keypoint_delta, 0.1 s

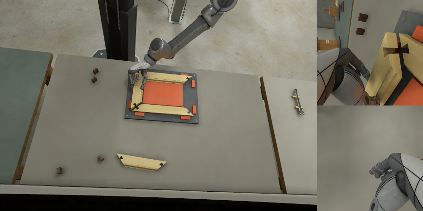R -508 398 482, 54 -17 -82, -84 -2 -55, 104, tips 9 -10 133, 25 112 135, 7 113 135, -11 113 131. L 13 896 487, 6 75 -66, 99 -12 -5, 20, tips 14 -26 134, 17 -74 135, 7 -49 68, -11 -47 60. Base. Camera 955, 13 91 39, 99 -14 0

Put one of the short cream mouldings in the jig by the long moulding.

R500500500500500501500500501i500500500m500500500r500500500 L500501500486502502516499500t500479495i502520494m500501501r500501500 B500500500
